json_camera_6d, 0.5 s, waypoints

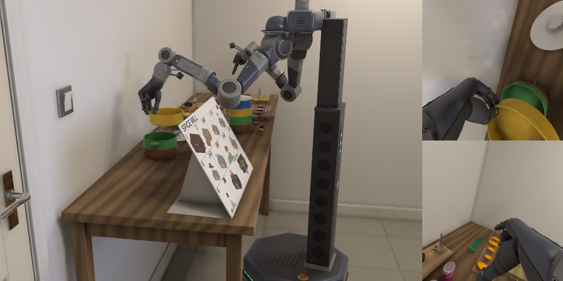R 131 -423 2643, -39 67 64, 7 -67 74, 72, tips 15 -13 123, 15 106 124, 7 44 74, -10 40 66, -22 39 60. L -237 -111 1864, 8 94 -33, 80 -26 -54, 0, tips 15 -38 124, 24 -54 126, 6 -51 125, -10 -43 56, -22 -42 51. Base. Camera 596, 0 -96 -28
{"right": {"position": [0.131, -0.423, 2.643], "rotation": [-0.919, -0.334, -0.209, 0.073, -0.665, 0.743], "gripper": 0.072, "thumb": [0.015, -0.013, 0.123], "index": [0.015, 0.106, 0.124], "middle": [0.007, 0.044, 0.074], "ring": [-0.010, 0.040, 0.066], "little": [-0.022, 0.039, 0.060]}, "left": {"position": [-0.237, -0.111, 1.864], "rotation": [0.595, 0.219, 0.773, 0.799, -0.259, -0.542], "gripper": 0.000, "thumb": [0.015, -0.038, 0.124], "index": [0.024, -0.054, 0.126], "middle": [0.006, -0.051, 0.125], "ring": [-0.010, -0.043, 0.056], "little": [-0.022, -0.042, 0.051]}, "base": [0.000, 0.000, 0.000]}

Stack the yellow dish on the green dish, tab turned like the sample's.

{"right": {"position": [0.132, -0.423, 2.643], "rotation": [-0.919, -0.334, -0.209, 0.073, -0.665, 0.743], "gripper": 0.072, "thumb": [0.016, -0.013, 0.123], "index": [0.016, 0.106, 0.124], "middle": [0.006, 0.044, 0.074], "ring": [-0.010, 0.041, 0.066], "little": [-0.021, 0.039, 0.060]}, "left": {"position": [-0.237, -0.083, 1.856], "rotation": [0.605, 0.214, 0.767, 0.790, -0.283, -0.544], "gripper": 0.000, "thumb": [0.014, -0.050, 0.120], "index": [0.022, -0.044, 0.122], "middle": [0.006, -0.050, 0.125], "ring": [-0.010, -0.043, 0.056], "little": [-0.022, -0.041, 0.051]}, "base": [0.000, 0.000, 0.000]}
